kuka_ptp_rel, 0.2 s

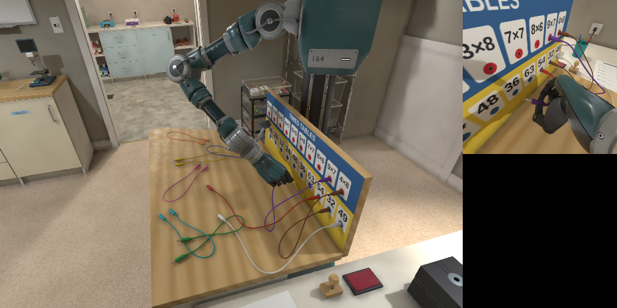R joints 7 65 -66 117 85 -22 -19, 205 -83 90, -41 36 -84, 66 75 0, 1, tips 18 34 106, 19 55 107, 7 45 63, -10 42 56, -22 42 51. Torso joints 857. Base. Camera 963 -49 689, -80 -24 -55, -26 96 -4

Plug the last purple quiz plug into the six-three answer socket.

PTP_REL {A1 -6.91, A2 -3.63, A3 7.20, A4 -0.06, A5 -21.28, A6 2.99, A7 25.10}
GRIP(0.0)
